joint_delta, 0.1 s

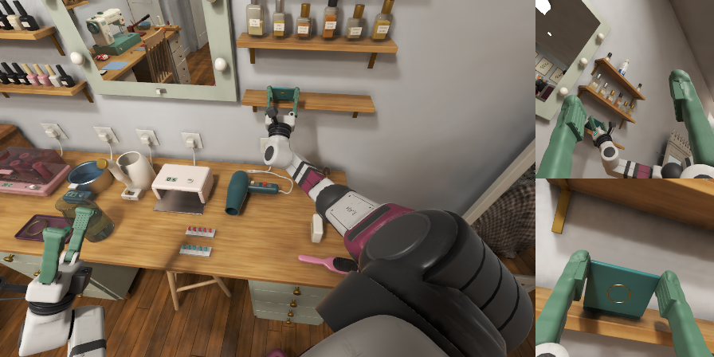R joints 32 33 41 -115 -49 142, 614 -514 408, 62 -62 48, -71 -71 0, 68. L joints 20 -1 63 -39 75 -67, 496 81 397, 28 -64 72, -80 26 55, 86. Torso joints 855. Camera 114 -51 744, 53 -43 -73, -63 -78 0

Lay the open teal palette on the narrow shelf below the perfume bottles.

R505500486492500512520 L501500499500501499500
